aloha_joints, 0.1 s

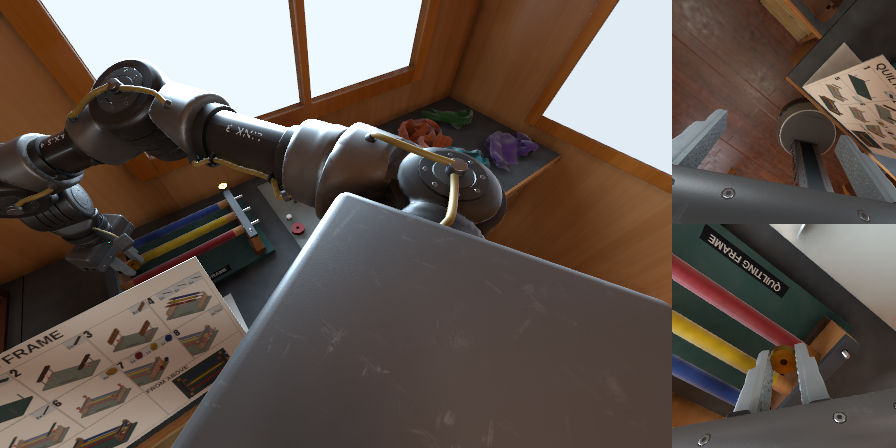R joints 94 4 -117 57 -70 18 125, 637 -125 163, 0 0 -100, -35 94 0, 23. L joints 135 33 -130 94 -76 35 142, 539 334 418, 0 0 -100, 0 -100 0, 110. Torso joints 866. Base. Head -64 53. Camera 83 -67 704, 26 -55 -80, -90 -44 0
[2.348, 0.578, -2.269, 1.637, -1.321, 0.613, 2.479, 1.00, 1.638, 0.069, -2.035, 0.988, -1.217, 0.308, 2.175, 0.21, 0.866, 0.000, 0.000, 0.000, -1.120, 0.919]

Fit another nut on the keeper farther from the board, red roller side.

[2.349, 0.576, -2.266, 1.639, -1.321, 0.613, 2.484, 1.00, 1.618, -0.027, -2.067, 0.836, -1.213, 0.362, 2.126, 0.00, 0.866, 0.000, 0.000, 0.000, -1.120, 0.919]
